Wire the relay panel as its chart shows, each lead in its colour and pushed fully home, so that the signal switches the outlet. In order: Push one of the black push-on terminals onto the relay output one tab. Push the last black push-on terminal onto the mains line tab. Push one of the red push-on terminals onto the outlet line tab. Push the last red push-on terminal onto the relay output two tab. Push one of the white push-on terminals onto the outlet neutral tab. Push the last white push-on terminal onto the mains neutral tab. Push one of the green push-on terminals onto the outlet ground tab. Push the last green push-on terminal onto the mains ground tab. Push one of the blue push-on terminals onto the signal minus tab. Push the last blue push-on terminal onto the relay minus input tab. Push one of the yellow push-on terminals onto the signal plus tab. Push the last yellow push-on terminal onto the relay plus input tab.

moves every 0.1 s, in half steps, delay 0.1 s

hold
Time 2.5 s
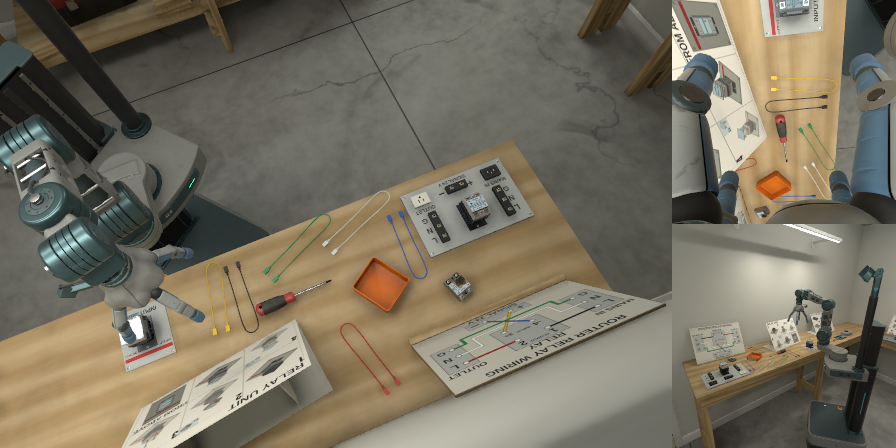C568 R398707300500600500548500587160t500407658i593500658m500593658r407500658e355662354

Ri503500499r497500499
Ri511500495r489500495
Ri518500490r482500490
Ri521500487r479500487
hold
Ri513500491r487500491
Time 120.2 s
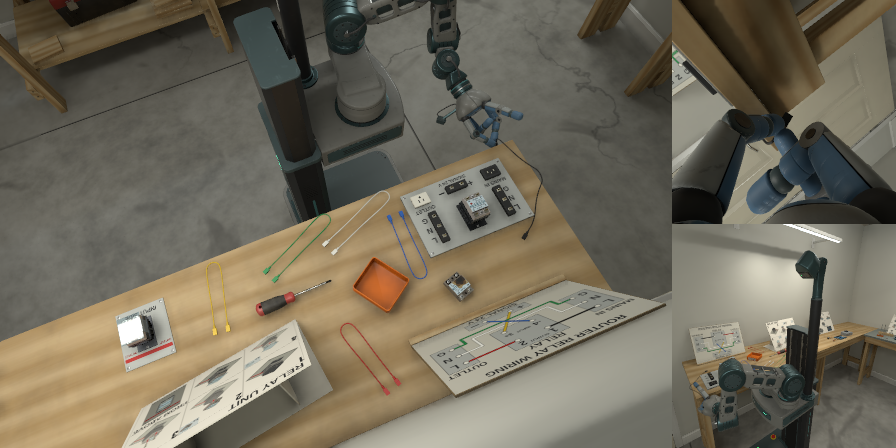C568 R594789429551534421579518558000t500487659i476500599m500500649r374500636e552707498

hold
Rm500502503
hold
hold
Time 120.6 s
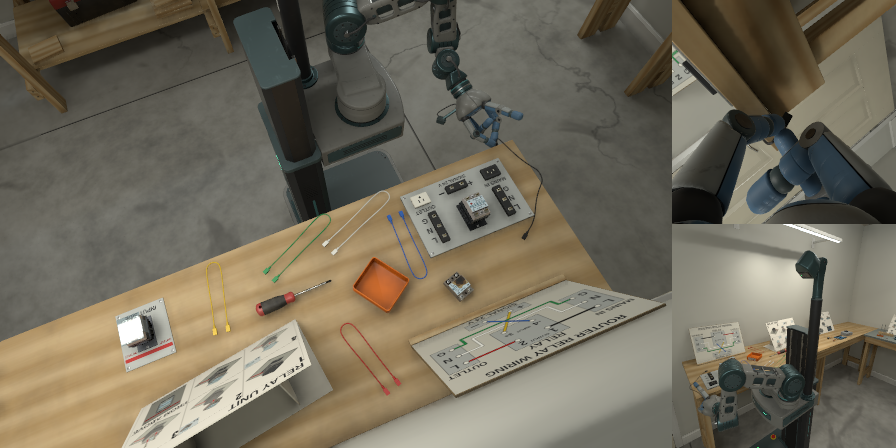C568 R594789429551534421579518558000t500488659i476500599m500500649r374500636e552707498

hold
hold
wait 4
Rt500492498m500510503
hold
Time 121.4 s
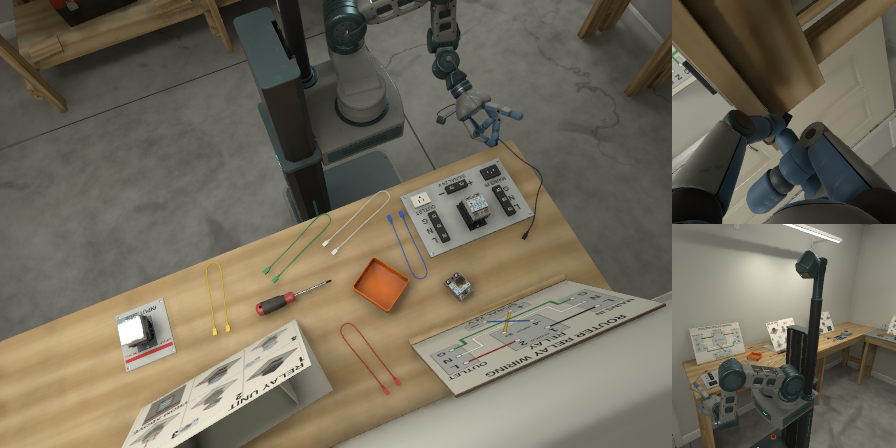C568 R594789429551534421579518558000t500488659i476500599m500502651r374500636e552707498

Rt500493499m500510504
Rm500511504
Rm500510503
hold
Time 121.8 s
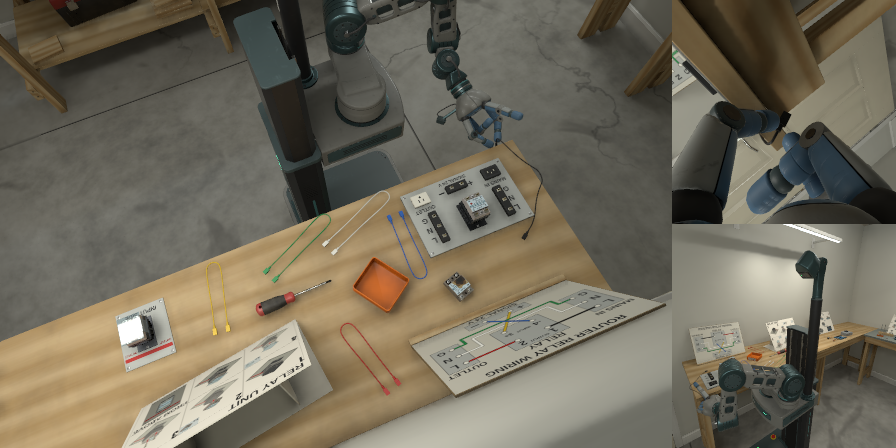C568 R594789429551534421579518558013t500480657i476500599m500512655r374500636e552707498

hold
hold
hold
Rt500504500m500498500
hold
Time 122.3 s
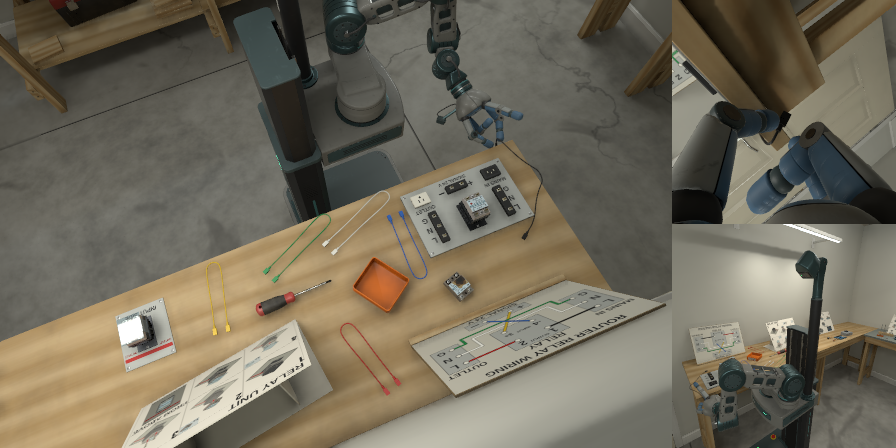C568 R594789429551534421579518558021t500480657i476500599m500520657r374500636e552707498

hold
hold
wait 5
R502500499500502497500
R500500497500504497500
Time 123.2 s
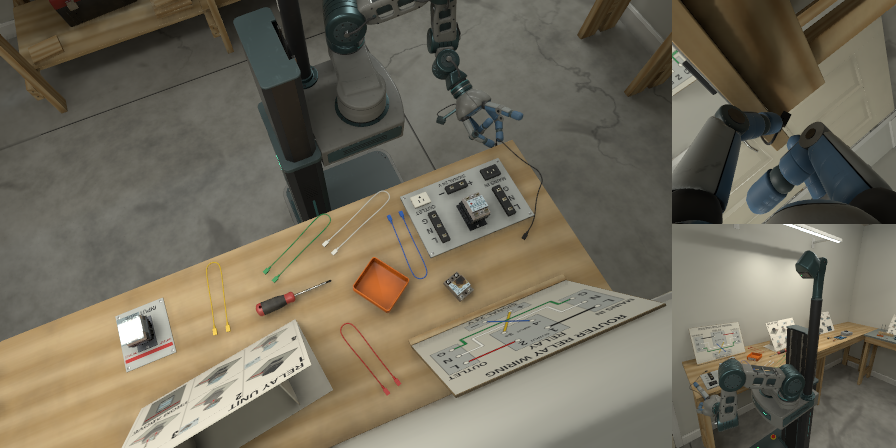C568 R594789429551533421579518558015t500484657i476500599m500518657r374500636e552707498

R502498496502506496500
R503498495502508496500
R504500492501510494500
R504500492501510494500
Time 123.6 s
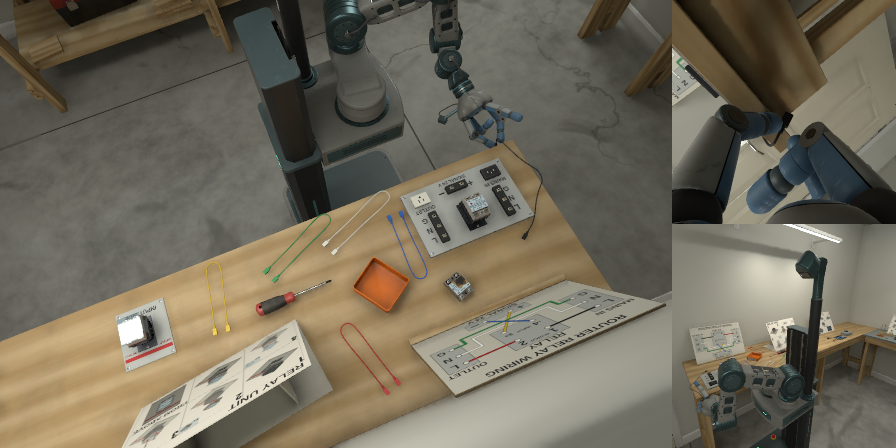C568 R594789428548533419583515554015t500484657i476500599m500518657r374500636e552707498

R503500495501508494500
R500500497502506496500
hold
hold
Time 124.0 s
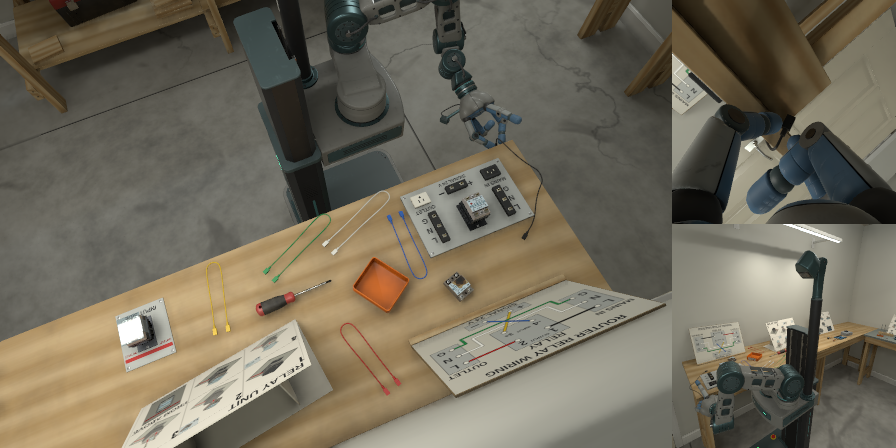C568 R595789427544532416586511550015t500484657i476500599m500518657r374500636e553709498

hold
Rt500503500m500495497
hold
Rt500503500m500495497
Rt500503500m500496498
Rt500504500m500497499
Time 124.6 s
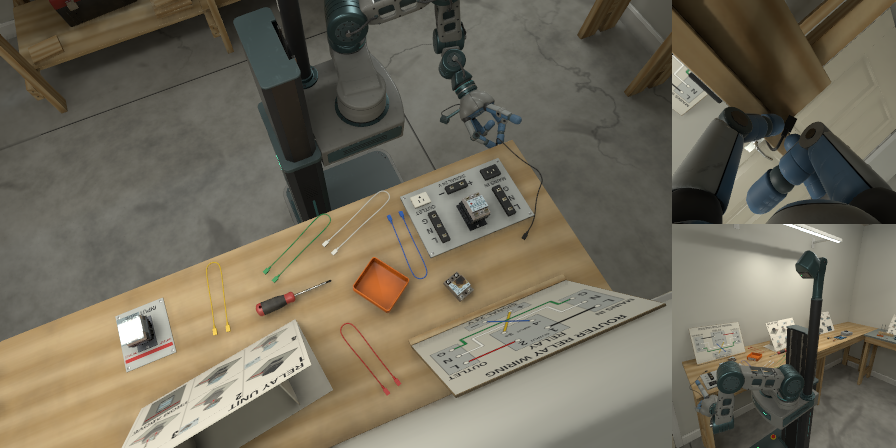C568 R595789427544532416586511550008t500487657i476500599m500513654r374500636e553709498

Rt500504499m500497499
Rt500504499m500497500
Rt500506498
Rt500506498
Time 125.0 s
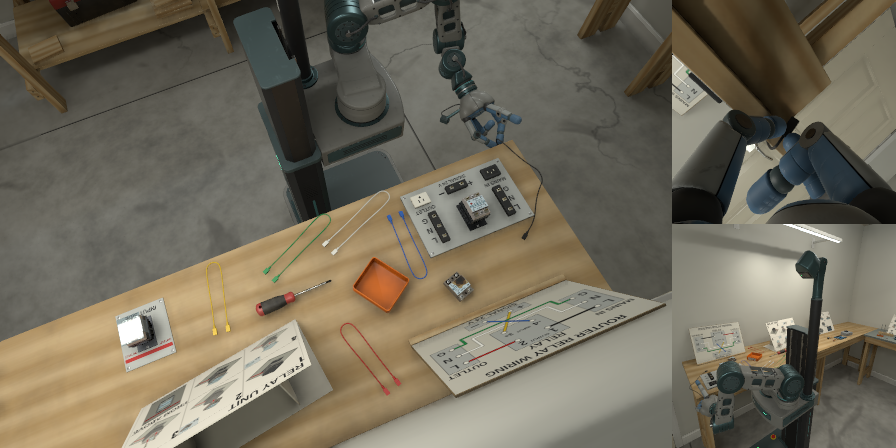C568 R595789427544532416586511550003t500490657i476500599m500512655r374500636e553709498

Rt500507497
Rt500507496
Rt500505497
Rt500503497
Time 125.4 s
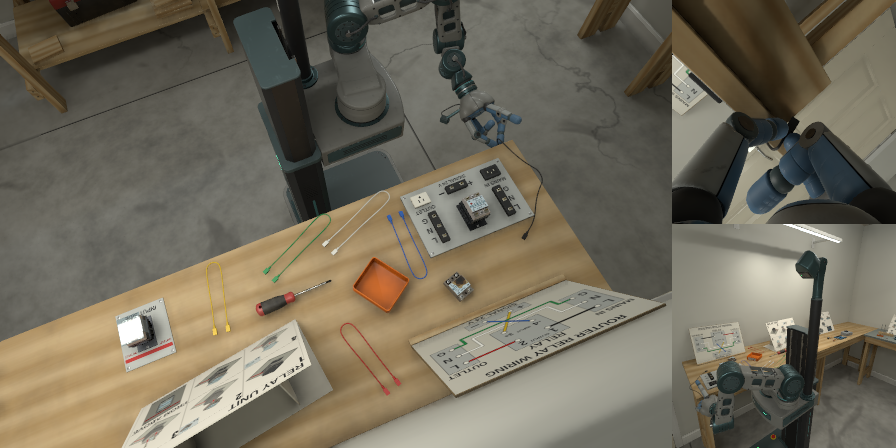C568 R595789427544532416586511550002t500493657i476500599m500514656r374500636e553709498

R501500502
R500500503
R498502504502502499500
R496506508506504501500
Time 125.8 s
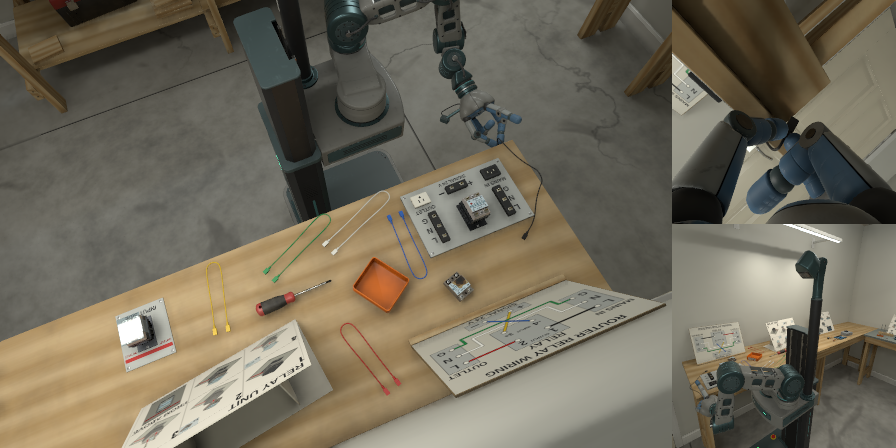C568 R595789427544532416586511550002t500492656i476500599m500514656r374500636e553709498

R496506508510510500500
R497506502517516499500
R497506500522520498500
R496508498523522500500
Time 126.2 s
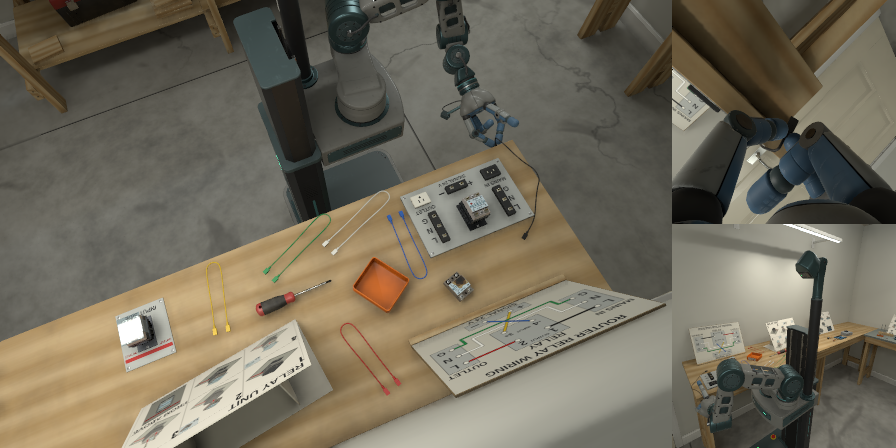C568 R594790428537539416590506543002t500492656i476500599m500514656r374500636e553706499

R497508500523524500500
R497506500523526500500e500474487
R497506500520526499500
R497506500517524499500
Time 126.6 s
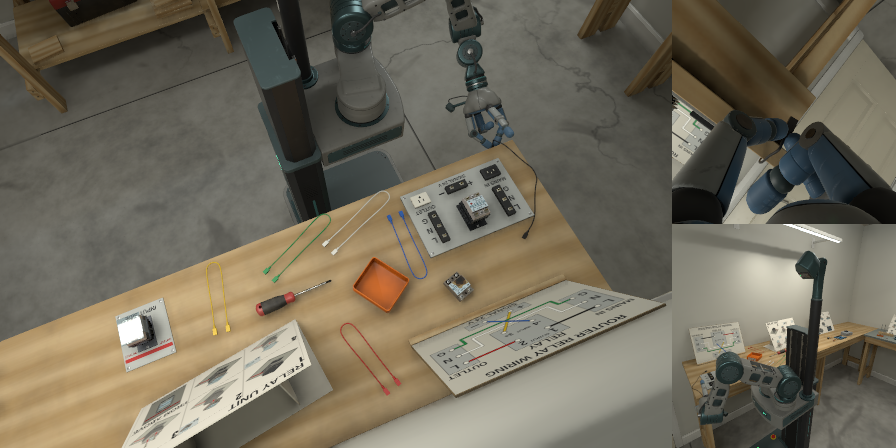C568 R592792428523552418596500527002t500492656i476500599m500514656r374500636e553699496

R499506498513522500500
R499504498508516501500
R499502498506510501500
hold
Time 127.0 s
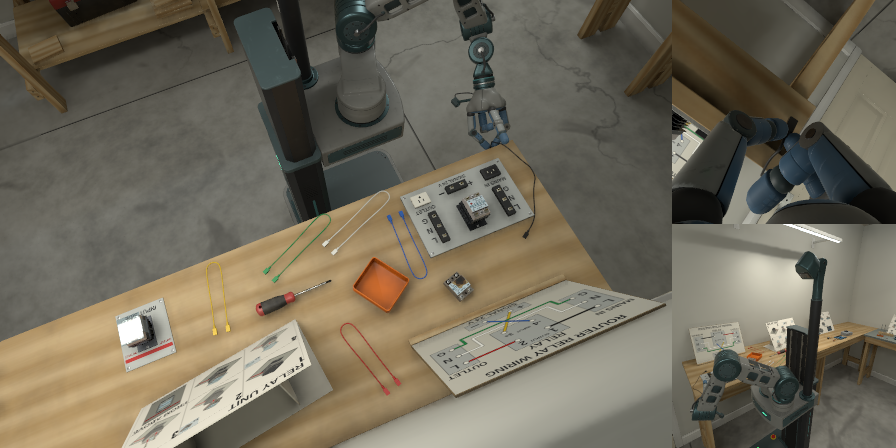C568 R592793428512559420599498513002t500492656i476500599m500514656r374500636e555697495

hold
hold
Rt500500501
Rt500499502
Rt500500502
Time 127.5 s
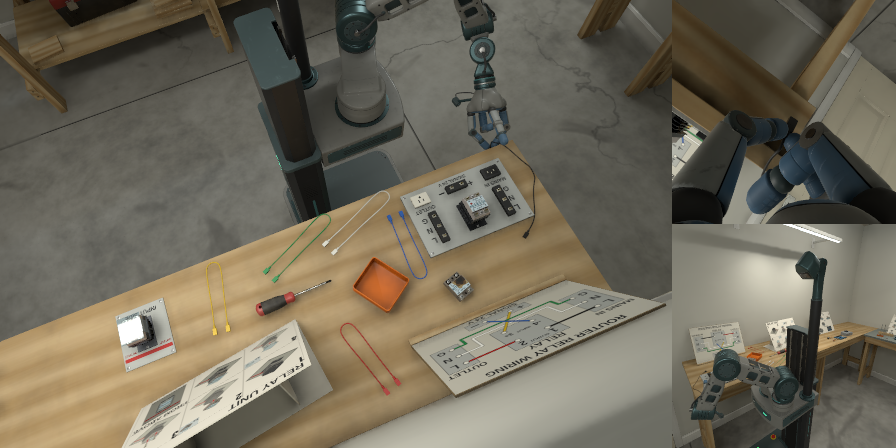C568 R592793428511560420599498512003t500492656i476500599m500513656r374500636e555697494

hold
Rt500504499
Rt500505497
hold
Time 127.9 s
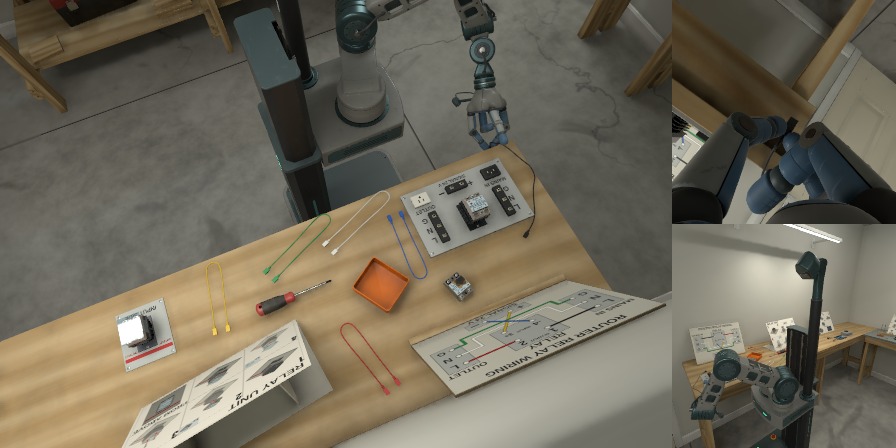C568 R592793428511560420599498512003t500491659i476500599m500512655r374500636e555697494

Rt500499498m500489495
Rt500497498
Rt500497498
Rt500500498
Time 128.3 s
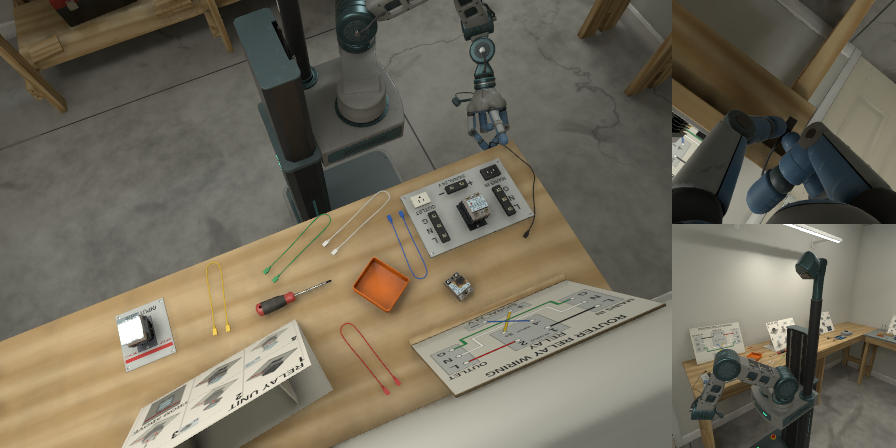C568 R592793428511560420599498512002t500488658i476500599m500509654r374500636e555697494

Rt500505499
Rt500510499
hold
hold
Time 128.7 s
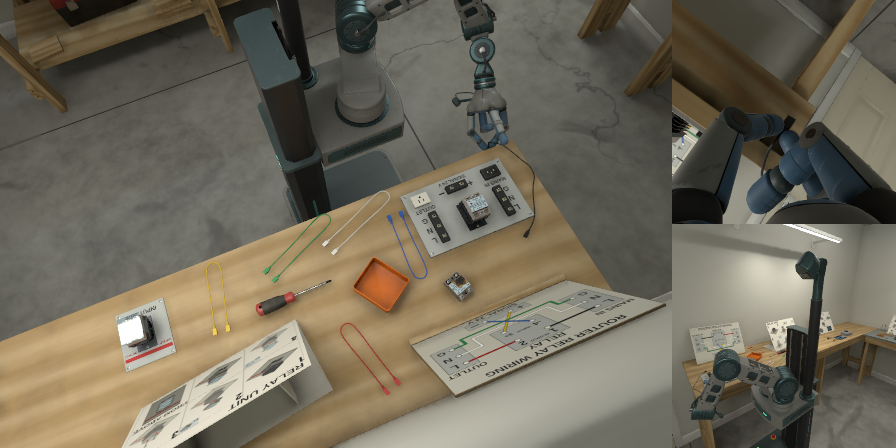C568 R592793428511560420599498512001t500487658i476500599m500507654r374500636e555697494

Rt500502499
Rt500502498
Rt500503496
Rt500506495
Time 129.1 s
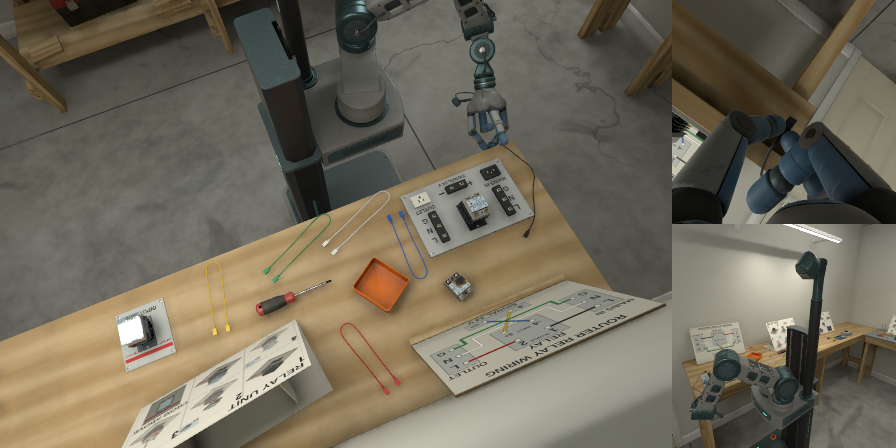C568 R592793428511560420599498512001t500488659i476500599m500508655r374500636e555697494

Rt500508494
Rt500511494m500492497
Rt500514493m500490496
Rt500516494m500490496
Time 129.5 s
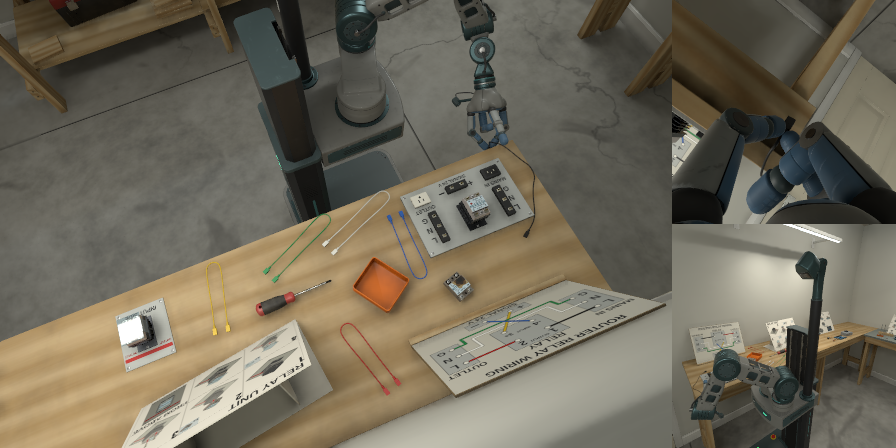C568 R592793428511560420599498512001t500489656i476500599m500509655r374500636e555697494

Rt500514496m500488494
Rt500514496m500486492
Rt500513494
hold
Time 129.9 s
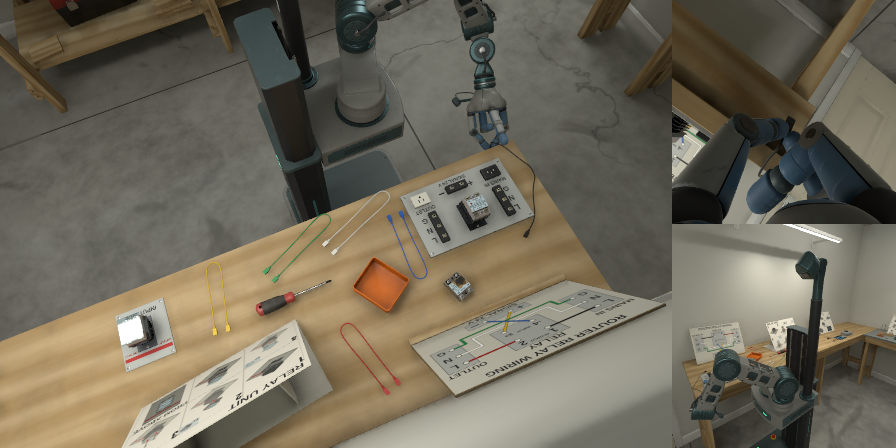C568 R592793428511560420599498512000t500493658i476500599m500512657r374500636e555697494

hold
hold
hold
Rt500491500m500507500
